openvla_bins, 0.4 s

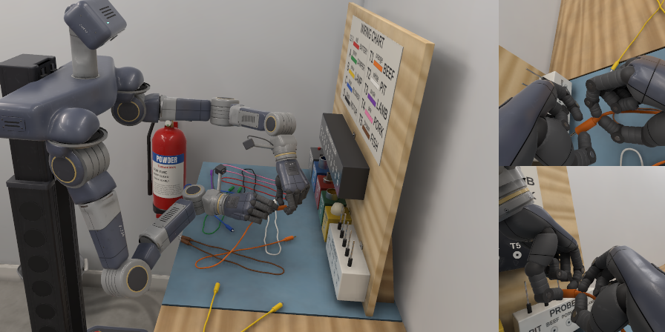R 74 122 1244, 92 34 18, 27 -26 -92, 0, tips 17 37 106, 19 53 109, 7 44 67, -9 40 58, -21 40 53. L 95 122 1258, -8 89 44, -36 -44 82, 8, tips 18 -30 106, 19 -62 107, 7 -45 64, -10 -42 57, -22 -42 52. Base. Camera 786, 7 -91 -41

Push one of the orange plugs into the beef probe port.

128 129 128 128 128 128 1 128 129 127 128 128 128 128 129 125 127 129 127 128 129 126 129 113 123 128 128 128 27 128 127 129 128 128 128 128 128 132 128 129 130 128 129 131 128 128 128
